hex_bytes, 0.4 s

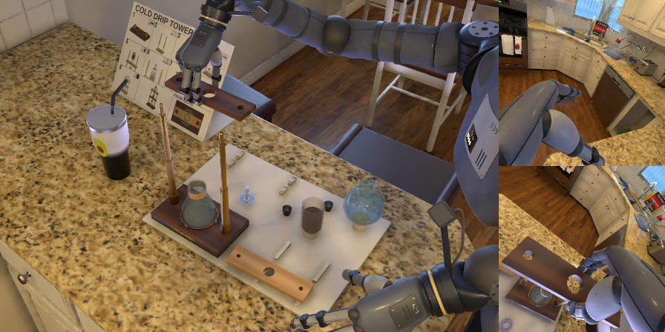R -96 714 989, 2 100 -1, -59 1 -81, 48, tips 16 16 125, 24 78 125, 6 78 125, -10 43 56, -22 42 51. L 105 672 438, -63 59 51, 66 5 75, 96, tips 15 12 123, 21 -106 124, 4 -106 125, -13 -107 122, -28 -104 102. Base. Camera 1110, 0 69 73, 100 0 0

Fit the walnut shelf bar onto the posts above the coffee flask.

7669F1838800800800A84800800800800800800800800800800800800800800800800800800800800800000800800800800800800800800800800800800800800800800800800
